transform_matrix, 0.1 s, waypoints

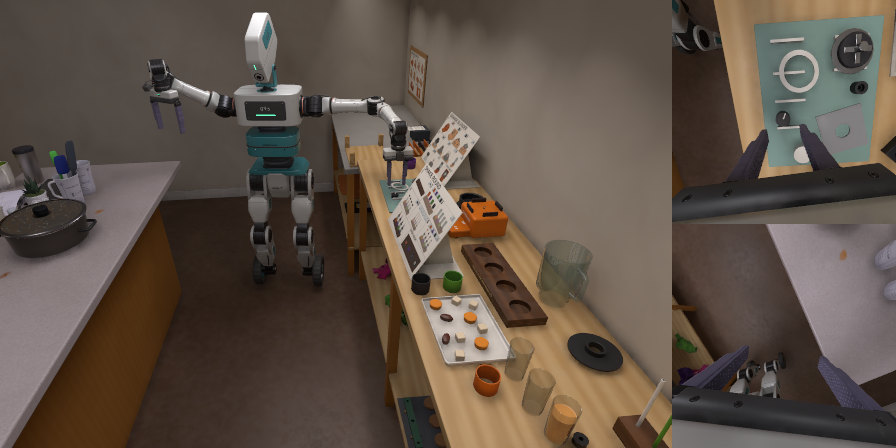R 430 -360 361, 0 0 -100, -42 -91 0, 128. L 390 648 92, 2 0 -100, -21 98 0, 58. Base. Camera 2174 526 932, -85 -8 -51, -8 100 -2
right matrix: 0.908 -0.419 0.002 0.430 -0.419 -0.908 0.004 -0.360 0.001 -0.005 -1.000 0.361; gripper: 0.128
left matrix: -0.978 -0.207 0.016 0.390 -0.207 0.978 0.004 0.648 -0.017 0.001 -1.000 0.092; gripper: 0.058
base: 0.000 0.000 0.000

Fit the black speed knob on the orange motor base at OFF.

right matrix: 0.908 -0.419 0.003 0.430 -0.419 -0.908 0.004 -0.360 0.001 -0.005 -1.000 0.361
left matrix: -0.960 -0.216 0.180 0.381 -0.211 0.976 0.043 0.646 -0.185 0.003 -0.983 0.084
